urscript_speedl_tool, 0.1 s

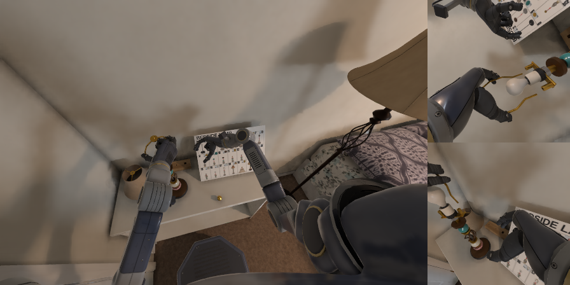R -63 576 401, -59 71 -39, -55 0 84, 70, tips 16 4 125, 24 89 126, 7 89 126, -10 41 66, -22 39 59. L -217 432 332, -73 28 62, -66 -3 -75, 90, tips 15 5 124, 24 -103 125, 6 -95 126, -11 -43 56, -22 -42 51. Base. Camera 842, 0 77 64, 100 0 0

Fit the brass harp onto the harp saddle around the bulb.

speedl(in_tool([0.000, 0.000, 0.000, 0.00, 0.00, 0.00]), a=5) # right
rq_move(69) # right
set_thumb([0.000, 0.000, 0.000]) # right
set_index([0.000, 0.000, 0.000]) # right
set_middle([0.000, 0.000, 0.000]) # right
set_ring([0.000, 0.000, 0.000]) # right
set_little([0.000, 0.000, 0.000]) # right
speedl(in_tool([0.010, -0.001, 0.006, -0.06, 0.32, -0.05]), a=5) # left
rq_move(56) # left
set_thumb([0.000, 0.000, 0.000]) # left
set_index([0.000, 0.000, 0.000]) # left
set_middle([0.000, 0.000, 0.000]) # left
set_ring([0.000, 0.000, 0.000]) # left
set_little([0.000, 0.000, 0.000]) # left
set_base([0.000, 0.000, 0.00])
